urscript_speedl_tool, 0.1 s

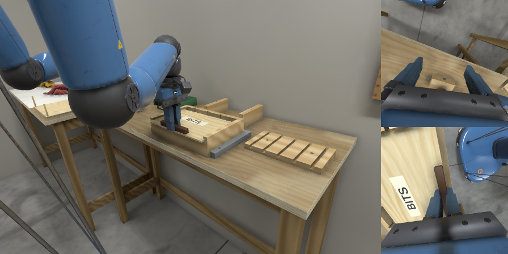R -68 252 628, 0 100 0, -71 0 -70, 14. L -389 191 910, 0 100 0, -83 0 56, 94. Base. Camera 1172, -2 38 92, 100 6 0

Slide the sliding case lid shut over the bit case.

speedl(in_tool([-0.001, -0.037, 0.001, 0.00, 0.00, 0.00]), a=5) # right
rq_move(254) # right
speedl(in_tool([0.000, 0.000, 0.000, 0.00, 0.00, 0.00]), a=5) # left
rq_move(0) # left
set_base([0.000, 0.000, 0.00])
